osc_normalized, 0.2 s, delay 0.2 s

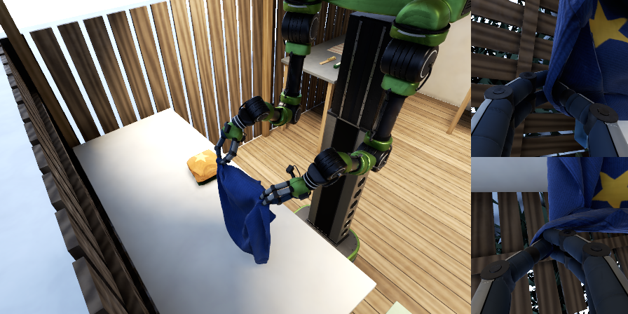R 585 -108 404, 71 30 -64, -30 95 12, 0, tips 0 -5 145, 12 2 147, -12 6 147. L 587 144 402, 86 -42 -28, -32 -4 -94, 0, tips 0 6 146, 12 -6 148, -12 -5 147. Base. Camera 1004 590 1134, -43 -62 -66, -79 61 -5

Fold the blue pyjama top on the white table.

[0.021, -0.002, 0.076, -0.067, -0.048, 0.071, 1.00, 0.000, 0.000, 0.000, 0.000, 0.000, 0.000, 0.000, 0.000, 0.000, 0.023, -0.002, 0.079, -0.028, -0.045, -0.017, 1.00, 0.000, 0.000, 0.000, 0.000, 0.000, 0.000, 0.000, 0.000, 0.000, 0.000, 0.000, 0.000]
